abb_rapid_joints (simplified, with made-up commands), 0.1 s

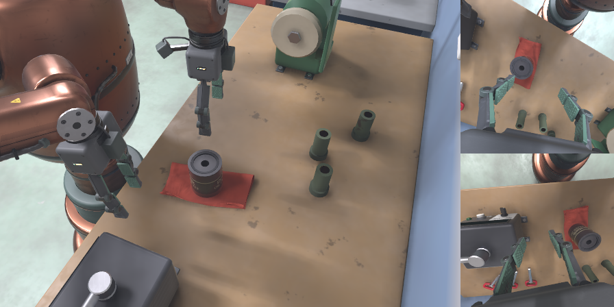R joints 95 98 -84 132 -81 76 -134, 382 -290 182, 15 2 -99, -14 99 0, 60. L joints 111 38 -81 112 111 -80 103, 468 -48 215, 0 0 -100, -15 99 0, 108. Torso joints 415. Camera 712 -584 780, -22 59 -77, 94 34 -1
T_ROB_R: MoveAbsJ [94.8,97.7,-84.3,132.1,-80.8,75.6,-134.2], v10, fine, tool0;
T_ROB_R: g_MoveTo 59.9;
T_ROB_L: MoveAbsJ [111.3,38.3,-81.2,112.4,110.7,-80.2,103.2], v10, fine, tool0;
T_ROB_L: g_MoveTo 108.2;
Set_torso [415.1];

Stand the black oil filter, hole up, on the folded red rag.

Stop;
